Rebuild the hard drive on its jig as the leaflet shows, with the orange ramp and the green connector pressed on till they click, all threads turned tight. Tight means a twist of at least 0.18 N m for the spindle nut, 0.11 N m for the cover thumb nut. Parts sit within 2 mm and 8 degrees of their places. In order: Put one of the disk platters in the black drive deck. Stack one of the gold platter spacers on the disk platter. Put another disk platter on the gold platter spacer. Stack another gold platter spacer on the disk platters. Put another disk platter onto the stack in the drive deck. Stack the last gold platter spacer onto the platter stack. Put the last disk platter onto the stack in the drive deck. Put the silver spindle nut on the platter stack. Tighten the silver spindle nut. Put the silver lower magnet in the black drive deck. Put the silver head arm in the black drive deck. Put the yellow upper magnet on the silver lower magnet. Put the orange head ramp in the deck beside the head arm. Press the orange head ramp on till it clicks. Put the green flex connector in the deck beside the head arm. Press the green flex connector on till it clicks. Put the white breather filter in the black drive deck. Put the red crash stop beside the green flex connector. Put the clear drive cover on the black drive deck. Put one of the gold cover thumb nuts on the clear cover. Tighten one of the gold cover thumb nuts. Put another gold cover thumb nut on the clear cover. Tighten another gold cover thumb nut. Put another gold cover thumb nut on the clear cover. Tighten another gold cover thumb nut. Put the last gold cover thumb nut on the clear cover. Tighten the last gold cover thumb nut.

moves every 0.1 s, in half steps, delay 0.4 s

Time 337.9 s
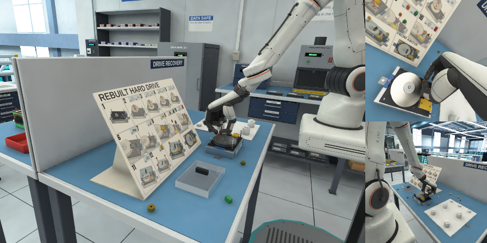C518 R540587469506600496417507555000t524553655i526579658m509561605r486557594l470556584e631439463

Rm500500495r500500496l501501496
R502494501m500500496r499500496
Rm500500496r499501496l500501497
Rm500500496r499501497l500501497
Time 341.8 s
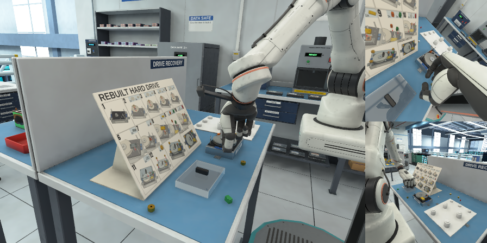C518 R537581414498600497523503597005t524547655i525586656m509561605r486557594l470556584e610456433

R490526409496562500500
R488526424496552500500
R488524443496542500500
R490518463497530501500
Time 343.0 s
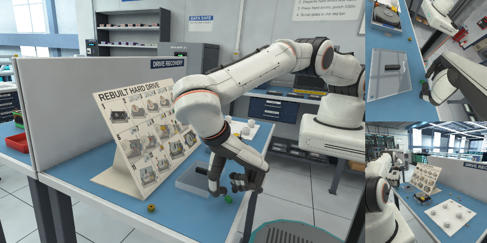C518 R533592374497600499592503538005t524547655i525586656m509561605r486557594l470556584e588504415

R503520502
R502510501
hold
hold
hold
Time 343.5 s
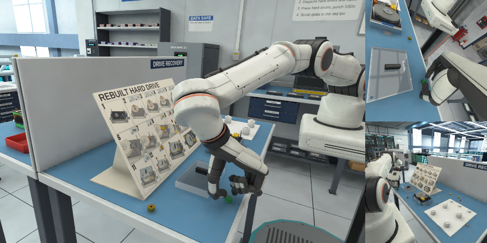C518 R533595374497600500593503537005t524547655i525586656m509561605r486557594l470556584e588505415

hold
hold
Rt500505500i500495500
hold
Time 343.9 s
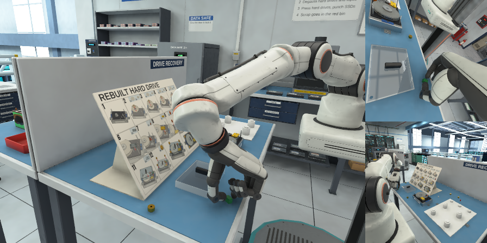C518 R533596374497600499593503537005t524547655i525586656m509561605r486557594l470556584e588506415

Ri500495500
Rt500503500i501495500
Rt500503500i501495500
Rt500499500i500499500
R503500502t500503498i500497498m500501499r500500499l500500499
Rm500501497r500500497l500500497
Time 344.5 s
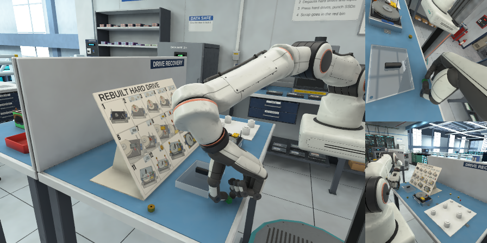C518 R533596374497600499593503537000t524552655i526581657m509561605r486557594l470556584e588506415

R503494502t501505498i501496498m500500496r500500496
R503486502m500500496r500500496l500501497
R504478505i501495498m500500497r499501497l500501498
R505472510500498500500t501505498m500500497r499501497l501501497
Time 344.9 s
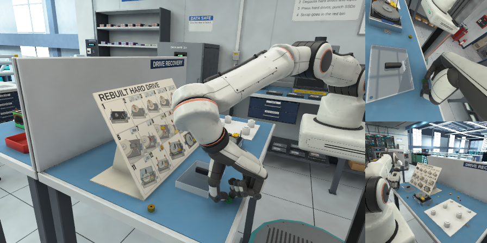C518 R533596374497600499593503537000t524552655i526580657m509562604r486557593l470556584e588506415

R509468524500494500500t501506497i501494497m500500497r500501497
R512468541499492502500
R516466562501488503500t501507496i501493496m500500497r500501497l500501498
R519464580502484501500
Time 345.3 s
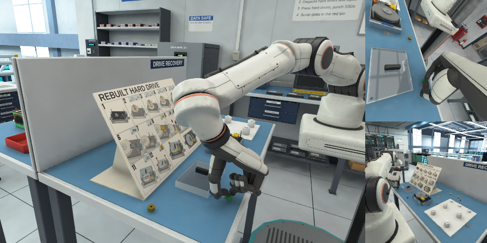C518 R533593374497600499593503537000t525552655i526579657m509562600r486558589l469557580e588504415

R518466592501484498500t501509496i501492496m500501497r499501497l500501498
R517470602501482498500
R514474606503482499500t501510496i502490495m500501497r500501498l501500498
R514476606503482499500
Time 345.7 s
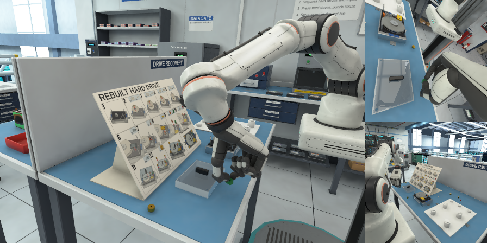C518 R535587384496600498590505544000t525552655i526579657m509562596r486558585l470558577e591489420

R516478607504482498500t501511495i502489494m500500498r500501498l500500498
R516480607504482498500
R515482608504482498500t501512494i502489494m500500498r499501498l500501498
R516486607504482498500
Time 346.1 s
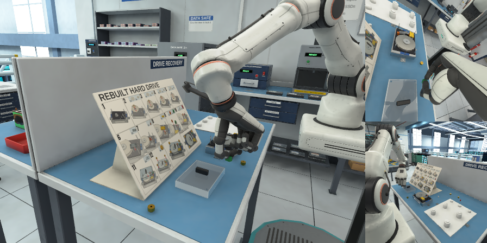C518 R538581406495600497583506556000t524552655i526579657m510563593r486559583l469558575e597471430

R517488609506482499500
R518490608504482500500t502512494m500501499r500501499
R518494608503484499500
R519496606504484498500
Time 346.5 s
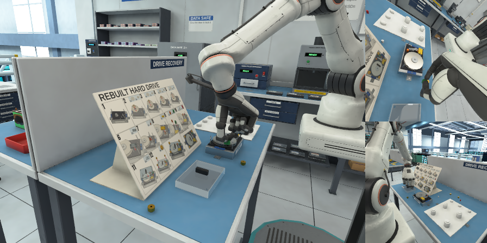C518 R541577429497600496574505567000t524552655i526579657m510563591r485560581l469559573e603459440

R519500606504484498500
R518506603503484499500
R515514585504486500500
R510524556504492500500
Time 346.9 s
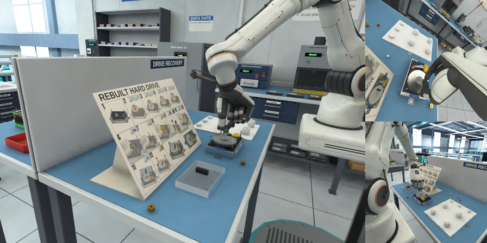C518 R544575452497600496565505576000t524552655i526579657m510564590r486561580l469559573e609451450

R505530529504496500500
R502534513
R502526504
hold
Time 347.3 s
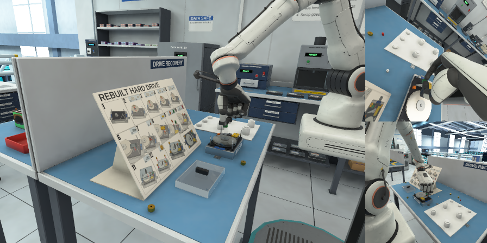C518 R547579473498600496556504583000t524552655i526579657m510564590r486561580l469559573e613447458

R503500499500500500500
hold
R502498501
hold
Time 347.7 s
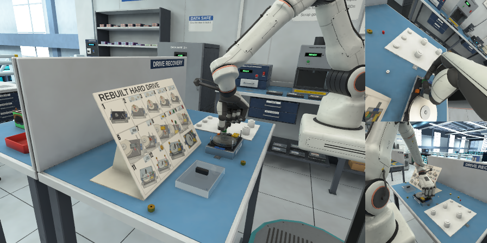C518 R548584474498600498555503583000t524552655i526579657m510564590r486561580l469559573e611449458

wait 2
R503500502501496510500
R505500503500494519500
R508498503500494514500
R503498502
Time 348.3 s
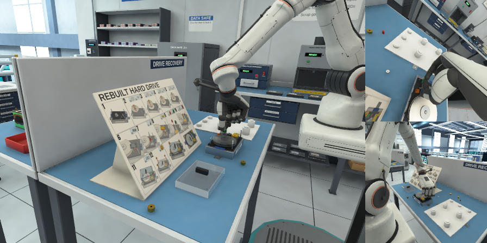C518 R548584474499600498555503583000t524552655i526579657m510564590r486561580l469559573e610449458

R502502501
R502504501
R503504502
R502504501
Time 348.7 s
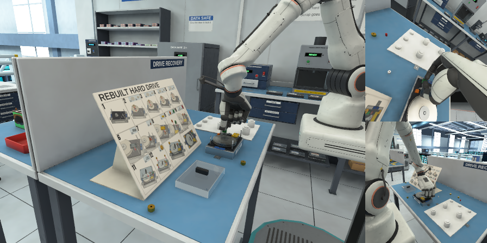C518 R548584475490599498551507586000t524552655i526579657m510564590r486561580l469559573e615446458

hold
R502502501
hold
hold
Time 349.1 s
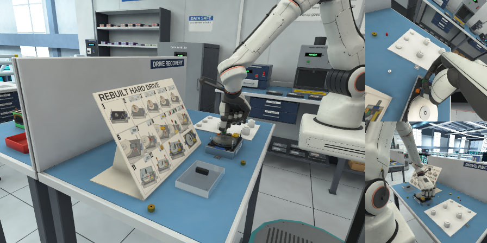C518 R548585475490599498551507585000t524552655i526579657m510564590r486561580l469559573e614447458

hold
R503506502
R503508502
hold
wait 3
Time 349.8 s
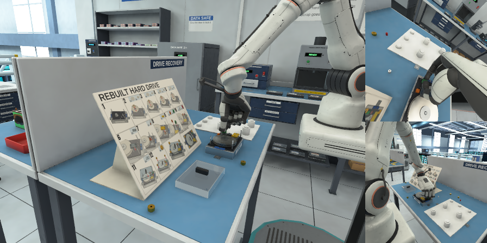C518 R548586475490599498551507585000t524552655i526579657m510564590r486561580l469559573e614447458

hold
R502504501
R502500501
hold
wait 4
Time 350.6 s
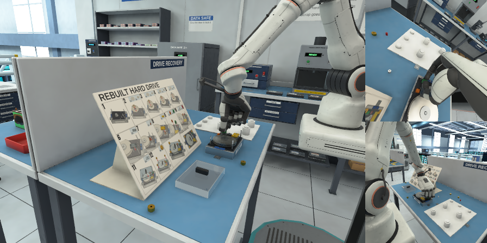C518 R548586475490599498551507585000t524552655i526579657m510564590r486561580l469559573e614447458

R503500502t501506497i501494497
Rt500499500i500499500
Ri500501500
Rt500498500i500502500
Rt500498500i500503500
Rt500497500i499503500
hold
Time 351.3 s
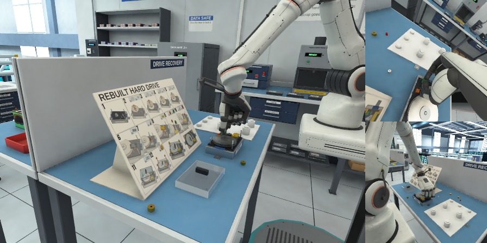C518 R548586475490599498551507585000t524551655i526579657m510564590r486561580l469559573e614447458

R502498501499500502500t500499500i500503500m500499505r500498503l500499502
R503498502t500501500i500502500m500498510r500499505l500499505
Rm499497511r500499505l500498504
R503494502m499500508r500498509l501498507
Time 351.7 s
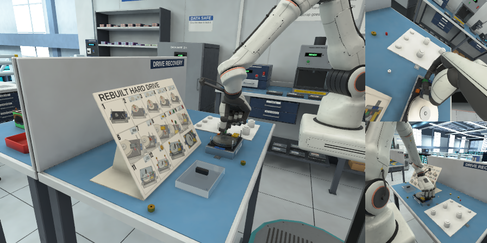C518 R548586475490599498552507585003t524548655i526582657m510564590r486561580l469559573e614447458

R502488501m500499505l501498506
R502486504502500497500m500500503r500499506l501501504
R505490508506502490500m500500503r500500503l501500502
R507496511509502482500l501500502
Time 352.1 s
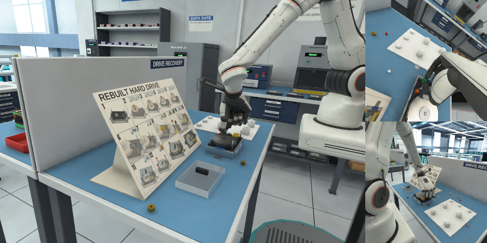C518 R548586475490599497551508585003t524549655i526584657m509561600r486559585l468557577e614447458

R505498510509500482500
R506498509508500486500l500499501
hold
hold
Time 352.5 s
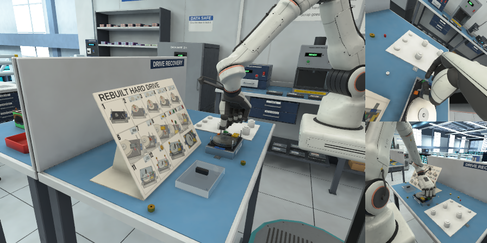C518 R549584476495600500552502585003t524549655i526585657m509561604r486557593l470556583e614447458

hold
hold
R502498501
hold
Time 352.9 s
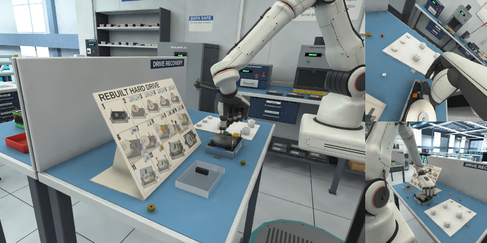C518 R550583478503600505552494585003t524549655i526585657m509562605r486557593l469555584e609450457

hold
R502498501
R501496503
R501500503
R502504501
R503506499
R503506499
R503508502
R503510502
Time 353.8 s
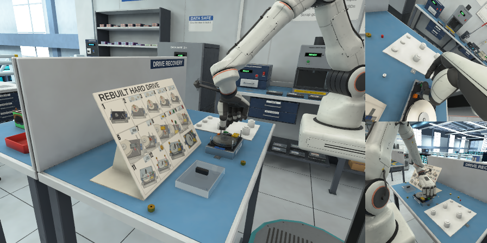C518 R549584478503600505552494585003t524549655i526585657m509562605r486557593l469555584e609450457

R502512501
R502512501
R502512501
R503514502
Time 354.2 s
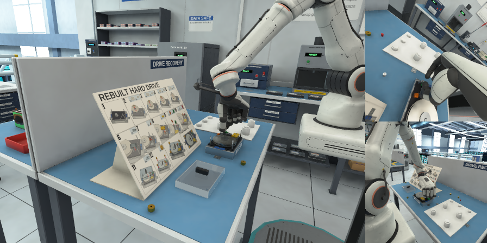C518 R550586478503600505552494585003t524549655i526585657m509562605r486557593l469555584e608451457

R505518503
R505520503
R507520504t501497504
hold
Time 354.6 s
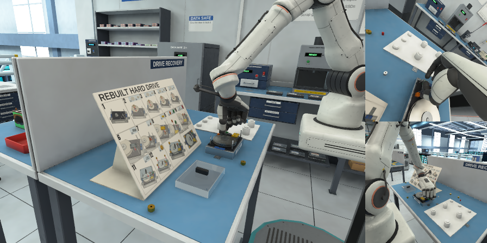C518 R549587477502600505552495585001t524551653i526585657m509562605r486557593l469555584e607452456

Rt502495506
Rt502495507
Rt502494508
hold
Rt502493509
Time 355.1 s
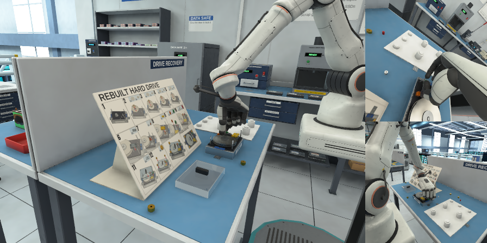C518 R549588477502600504552495585000t524552651i526585657m509562605r486557593l469555584e607452456

Rt502492509
hold
R506520506t502491508
R506512506t503490509
R507504504
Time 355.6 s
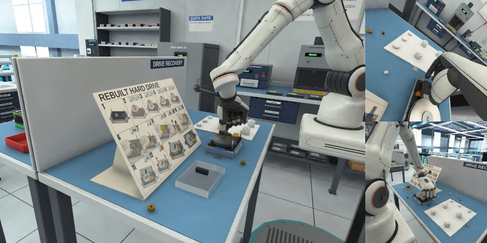C518 R549588477502600504552496585000t524552652i526585657m509562605r486557593l469555584e607452456

R505498503t503490508
R502496504t502490506
R501494503501500498500
R500494500497500501500t500493503
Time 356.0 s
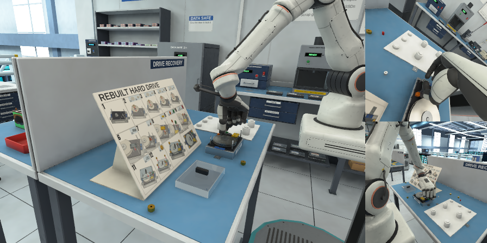C518 R549587477502600504552495585001t524551654i526585657m509562605r486557593l469555584e607451457

R499498494486502508500t499496501
R497500493476504516500t498504496
R497498493471504520500t498507495
R498498492472504518500t498506495
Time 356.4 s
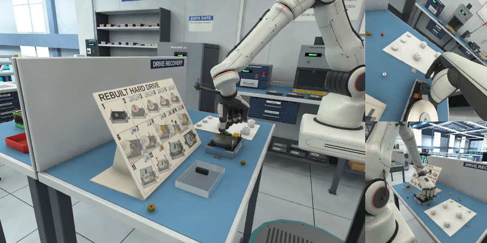C518 R550585478503600505552495585007t527545659i526585657m509562605r486557593l469555584e608451457

R499502494484502511500
R501506498
R502508501
R502508501
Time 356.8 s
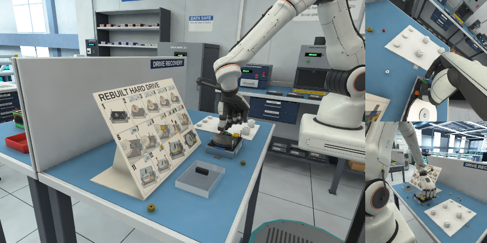C518 R548585475492599487554516583005t525546657i526585657m509562605r486557593l469555584e616445461

hold
hold
Ri499502502
hold
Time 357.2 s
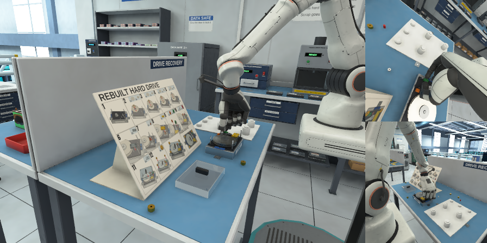C518 R548586474488598483554521582003t524549655i526584656m509562605r486557593l469555584e617445462

hold
Ri499502503
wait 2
Rt500503500i500499502
Rt500505500i500496501
hold
Rt500504500i500496501
Rt500503500i500496501
